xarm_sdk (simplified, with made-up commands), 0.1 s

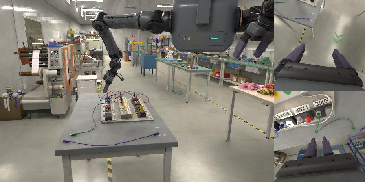R -110 -656 1036, 15 -35 -92, 93 37 1, 24. L 307 182 1352, -41 -29 -87, -57 82 0, 94. Base. Camera 1230 16 1408, -92 -29 -24, -30 95 1
right.set_servo_cartesian([-109.9, -655.9, 1035.9, 179.5, 22.4, 111.4])
right.set_gripper_position(218)
left.set_servo_cartesian([306.8, 182.1, 1352.0, 179.9, -30.0, -145.0])
left.set_gripper_position(850)
base.move(0.0, 0.0, 0.0)

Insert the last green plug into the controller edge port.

right.set_servo_cartesian([-109.6, -655.9, 1036.0, 179.4, 22.4, 111.3])
left.set_servo_cartesian([307.1, 181.8, 1352.1, 179.9, -29.9, -145.0])
base.move(-23.7, -12.5, 6.6)
